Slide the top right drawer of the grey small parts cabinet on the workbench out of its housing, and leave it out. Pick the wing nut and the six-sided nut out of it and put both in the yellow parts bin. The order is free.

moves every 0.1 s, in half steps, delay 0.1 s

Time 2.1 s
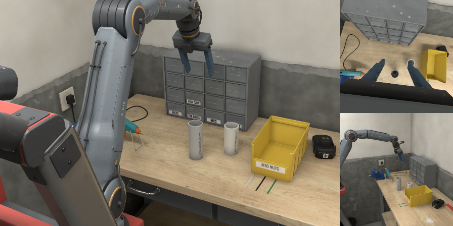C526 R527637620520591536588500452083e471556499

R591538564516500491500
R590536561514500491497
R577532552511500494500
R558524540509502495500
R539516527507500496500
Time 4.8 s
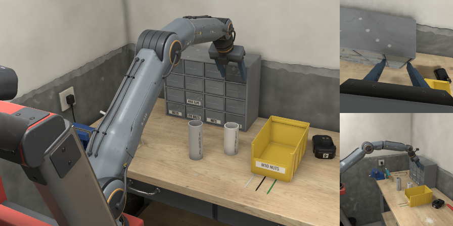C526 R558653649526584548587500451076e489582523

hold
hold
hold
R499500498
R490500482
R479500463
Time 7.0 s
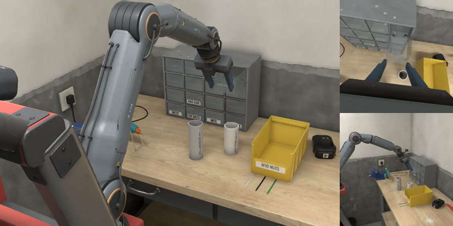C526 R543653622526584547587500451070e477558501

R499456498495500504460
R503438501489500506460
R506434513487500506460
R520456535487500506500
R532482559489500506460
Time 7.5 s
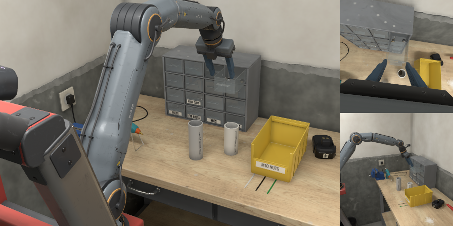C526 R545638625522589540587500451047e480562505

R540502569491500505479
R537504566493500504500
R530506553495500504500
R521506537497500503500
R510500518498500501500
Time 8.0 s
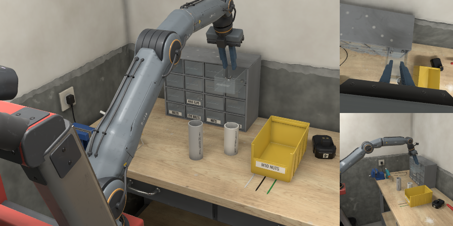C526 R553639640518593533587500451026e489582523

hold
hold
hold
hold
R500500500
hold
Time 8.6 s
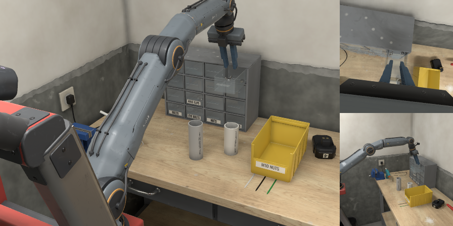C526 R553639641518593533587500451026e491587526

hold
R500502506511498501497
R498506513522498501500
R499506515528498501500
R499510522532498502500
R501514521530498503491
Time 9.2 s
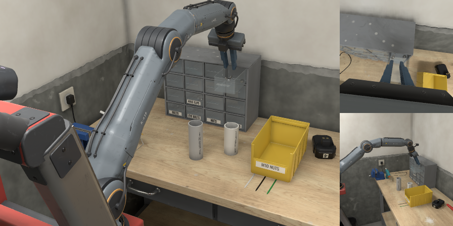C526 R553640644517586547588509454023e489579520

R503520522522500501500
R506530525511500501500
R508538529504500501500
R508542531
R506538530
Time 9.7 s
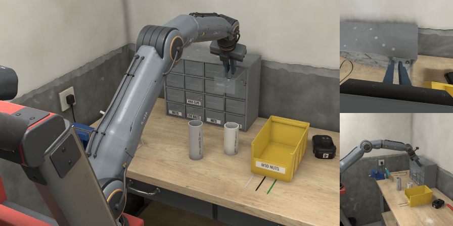C526 R555649652515580559588516455014e491580520

R506530523
R505522515
R503518509
R501514504
R501508502
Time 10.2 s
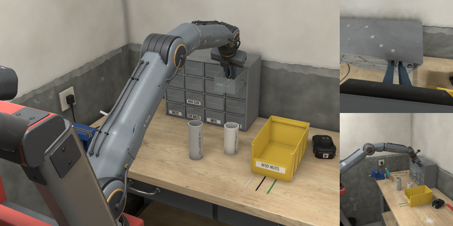C526 R556655656516579559588516456014e493586524

R499504498
R503504491494500500500
R508504478487500500500
R511506475487502500500
R511504475487502500500
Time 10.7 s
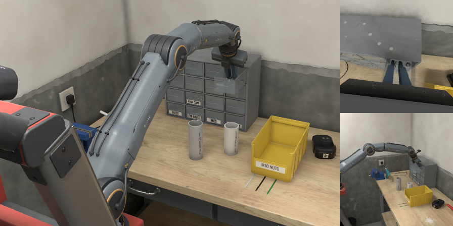C526 R557656653516583554588513454015e493586524

R511504475485502501500
R509502476487502500500
R505494484491502499500
R499486492496504499503
R495484497494512500500
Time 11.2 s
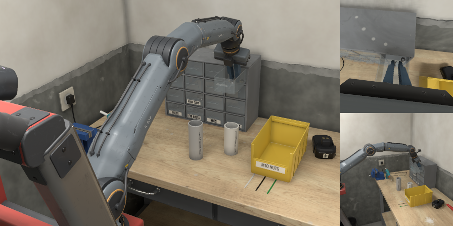C526 R559655648517587546587509451014e494587525

R492490496490524501506
R489496497486530503500
R488496496484532503507
R491498499488528502500
R493500498492520503500
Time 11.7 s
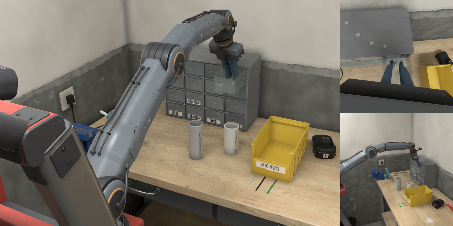C526 R556653647524592531572504431021e491593530

R496498499496510501500
hold
hold
hold
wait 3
R501506502498500501500
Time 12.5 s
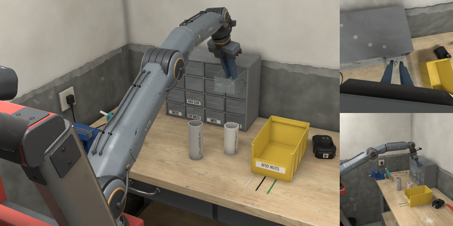C526 R556653647526593528568503426021e491598534

R501514504
R501518504
R503514503501498502500
R503514503
R503512503500500500500
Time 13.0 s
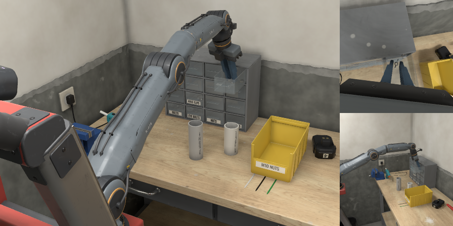C526 R556657648524593527568503427021e492602535

R501504502
hold
hold
R500500500500500500479
hold
hold
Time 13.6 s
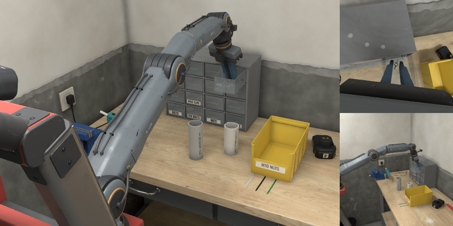C526 R556658648525593527568503427021e492603535

hold
hold
hold
R500498500
R497488497
R493474492
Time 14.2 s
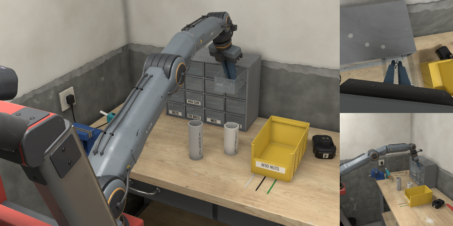C526 R556657648525593527568503427012e492602535

R490458489
R487450485
R484444484
R484440482
R487450485
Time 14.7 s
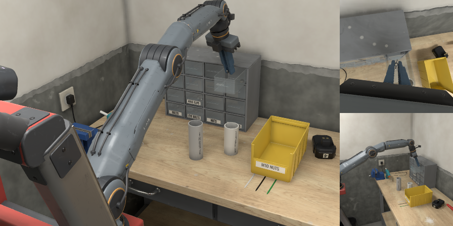C526 R553644645525593527568503427012e490595532

R490462489
R494480496
hold
hold
hold
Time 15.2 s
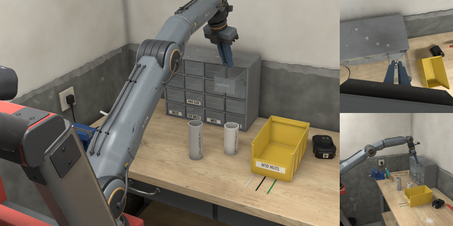C526 R551638643525593527568503427012e489591530

R514498485498500501500
R530496465497500503500
R549494444494500506500
R561494431492500507500
R571504422490500508500
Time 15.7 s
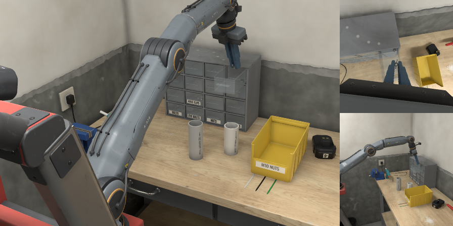C526 R561637632521595523568502427012e494589526

R572512419491500509500
R571528422491500509500
R568538420488500508500
R565546423488500508500
R564552426489500510500
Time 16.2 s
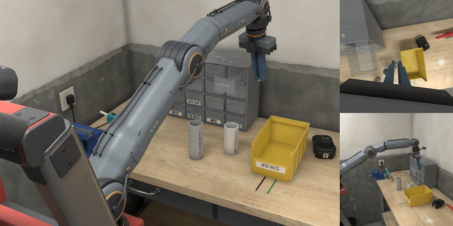C526 R580645610513598514568501427012e506591519

R563556429489500510500
R559564432488500508500
R548574442492500507500
R538582456495500504500
R525590473496500501500
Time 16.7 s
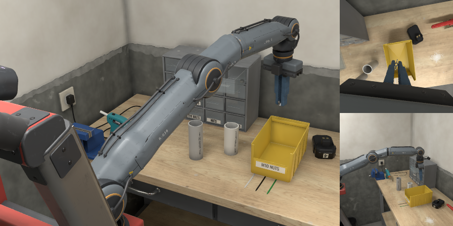C526 R595664593505600505568500427012e517599515

R511598488
R503600497
R501594497
R500588500
R500584500
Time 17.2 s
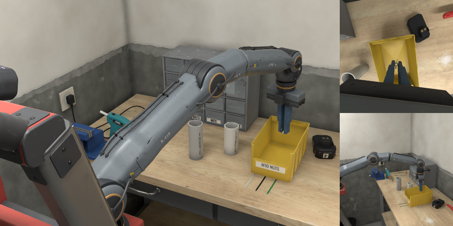C526 R597691591505600504568500427012e519603516

R500582500
R500576500
R500558500
R498542501
R499530498
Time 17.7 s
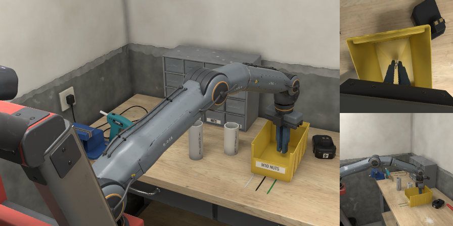C526 R597709592505600505568500427012e521610518

R499526498
R500514500
hold
R500500500
hold
R500500500500500500515
hold
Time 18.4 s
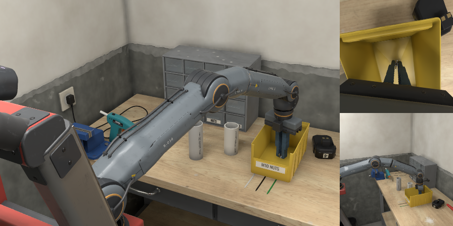C526 R597713591505600505568500427012e521611518

hold
hold
R500496500
R500476500
R500454500
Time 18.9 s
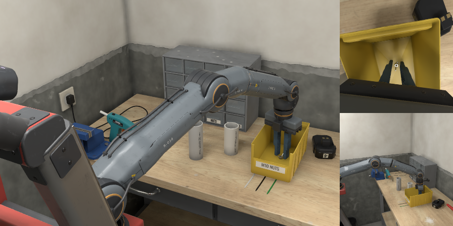C526 R597712591505600505568500427027e521611518

R501434502503498497500
R503422501506496494500
R503406501509494489500
R504396505510492486500
R504386505511490484500
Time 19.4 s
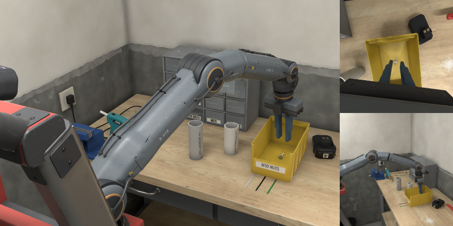C526 R597687592513598512572499430027e515593513

R504384507515488480500
R496384514516486480500
R483388525516486480495
R465398541516486480500
R449410555515488482491
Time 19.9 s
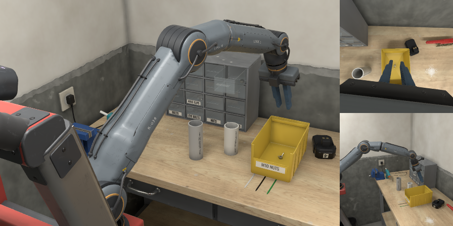C526 R595659596527592527579495438027e505576504

R439424565511490484500
R430434570511490484486
R425444573512490485500
R423452574512490485500
R422466577512490485500
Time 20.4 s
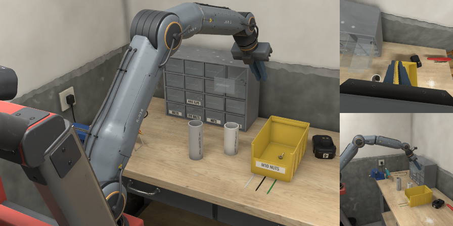C526 R577640615538583541583489446013e490564502

R422480577514490485500
R427494573514490485500
R430500568512490485500
R446502554509492489500
R463502535506494494500
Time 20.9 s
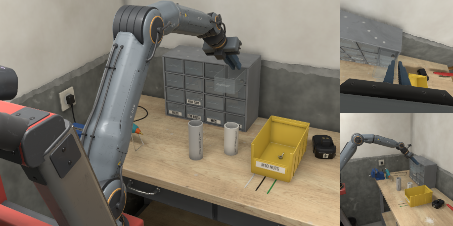C526 R555637636545571554586482452013e478562506

R482502516
hold
R500500500502500499500
hold
hold
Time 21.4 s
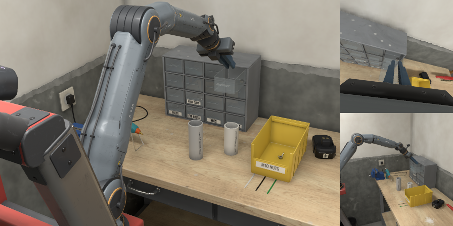C526 R553637638545569556586482452013e477562506

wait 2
R509514509
R520526521
R524536528
R524536528500500500500
R527538529
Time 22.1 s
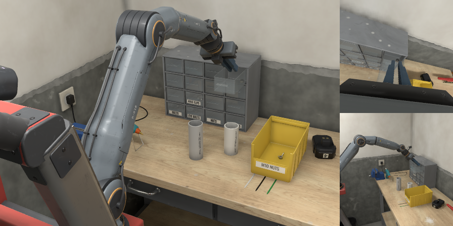C526 R558644643545570556586482453013e481568513

R527538529
R525536530
R524534528
R518526521
R511520513500500500500
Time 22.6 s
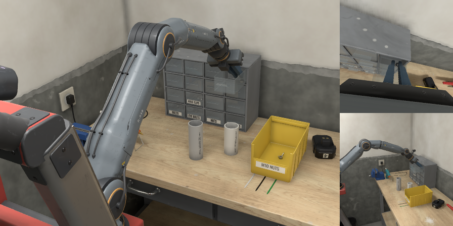C526 R564653651545570556586482453013e486578521

R506514506
R503512503
R501506502
R498506501
R493502498497504505500
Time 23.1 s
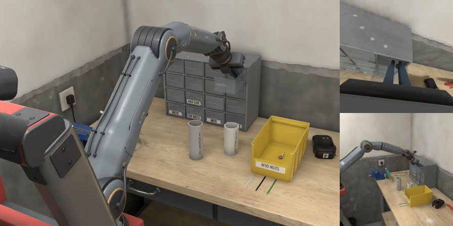C526 R565656652545570556586482453013e487579522

R484502497494506508500
R480504496493508511500
R481504494493510511500
R484504495493510511500
R482504496493508511500
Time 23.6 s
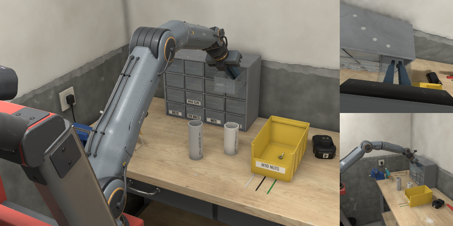C526 R561656651543576549584486447013e486580523

R482504496494508508500
R484502495494506508500
R488494496496504506500
R497488497499504503503
R501486496500510506500
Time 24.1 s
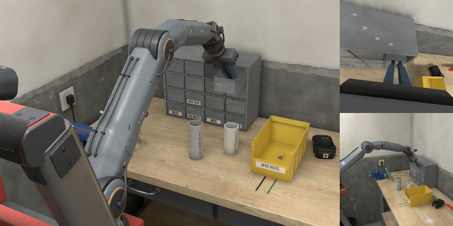C526 R557655650541581543581489443013e484581525

R503492495497518511508
R502498493496522514500
R502498493497526516504
R503498491497526516500
R501500491496524514500
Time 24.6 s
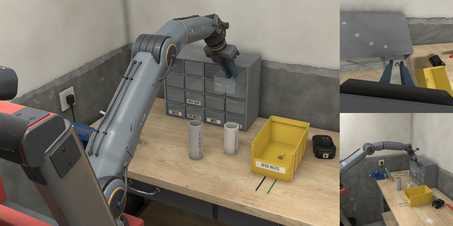C526 R557654648537587532568498427025e487588529

R500498494497520511500
R501500496496514508500
R501500497497508505500
hold
hold
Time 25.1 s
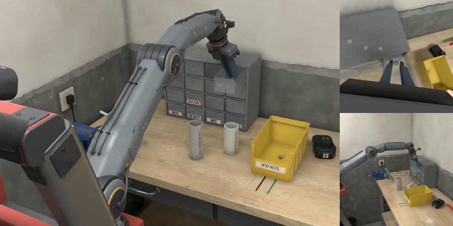C526 R558653647535590526559500420025e488595533

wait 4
R500506500500502500500
R503512501499504498500
R503516503
R503512503
R505510503
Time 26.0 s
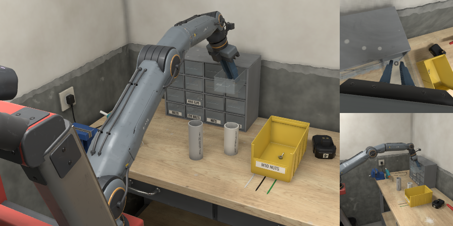C526 R558656647536590525558500419025e489596534

R505510503
hold
hold
R500500500500500500475
hold
hold
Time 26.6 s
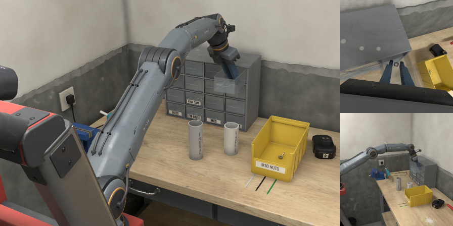C526 R559658647536590525558500419025e489598534

hold
hold
hold
R500498500
R495486497
R489474493
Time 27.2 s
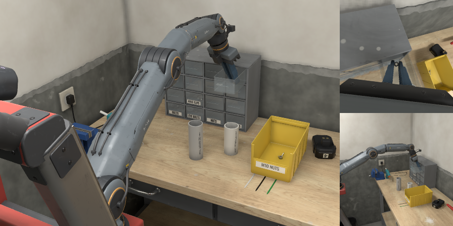C526 R559657647536590525558500419016e489597534

R484458489
R480450485
R477442482
R478442484
R481450487
